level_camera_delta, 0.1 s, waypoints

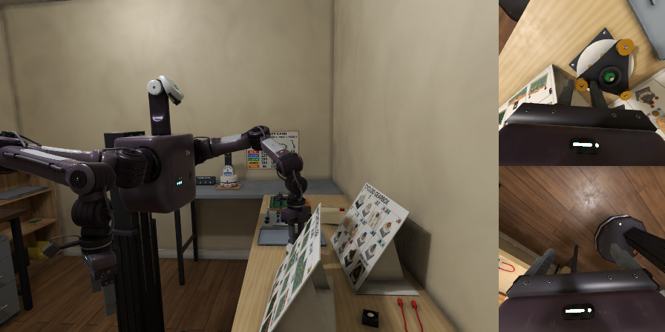R -356 400 643, 0 100 0, -65 0 76, 110. L 160 439 1041, 0 100 0, 82 0 57, 31. Base. Camera 545, 0 15 99, 100 3 0

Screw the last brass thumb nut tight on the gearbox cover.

R500500500500500500500 L500502500500449500500 B500499500
